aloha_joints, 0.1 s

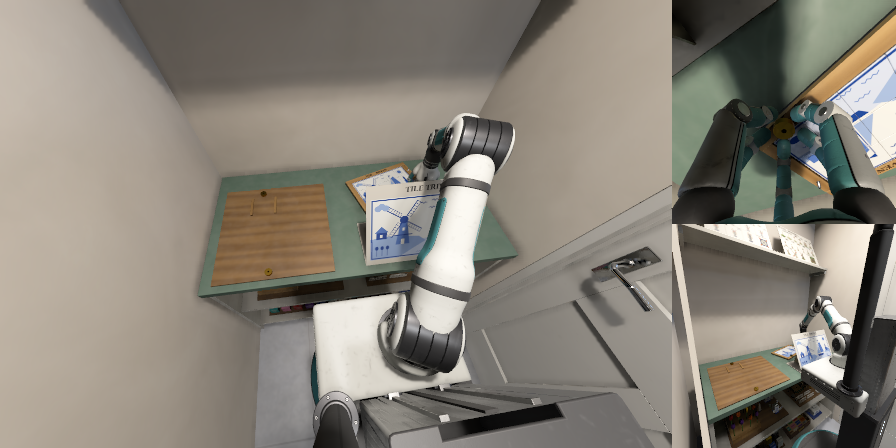R joints 26 50 78 0 52 -34, 635 -277 38, 0 0 -100, 99 14 0, 35, tips 0 -25 146, 24 -7 147, 15 21 147, -15 20 147, -24 -8 147. Torso joints 644. Base. Head -8 56. Camera 13 176 778, 55 -7 -83, -13 -99 0
[0.450, 0.867, 1.369, 0.002, 0.905, -0.589, 0.22, 0.000, -0.025, 0.146, 0.024, -0.007, 0.147, 0.015, 0.021, 0.147, -0.015, 0.020, 0.147, -0.024, -0.008, 0.147, 0.644, 0.000, 0.000, 0.000, -0.135, 0.977]

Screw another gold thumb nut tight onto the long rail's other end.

[0.450, 0.868, 1.367, 0.001, 0.907, -1.039, 0.22, 0.000, -0.025, 0.146, 0.025, -0.008, 0.147, 0.016, 0.021, 0.146, -0.015, 0.021, 0.147, -0.024, -0.008, 0.147, 0.644, 0.000, 0.000, 0.000, -0.136, 0.977]
